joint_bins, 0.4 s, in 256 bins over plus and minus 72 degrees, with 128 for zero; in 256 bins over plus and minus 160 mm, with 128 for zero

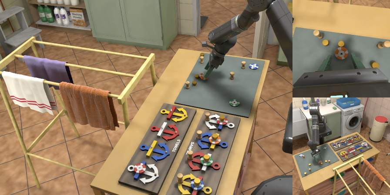R joints 27 54 76 33 33 -67, 611 -272 60, 44 11 -89, 25 -97 0, 62. Torso joints 537. Base. Camera 199 1127 1109, 39 -67 -64, -90 -41 -12

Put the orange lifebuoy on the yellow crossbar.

129 128 128 131 127 124 144 128 128 128 128
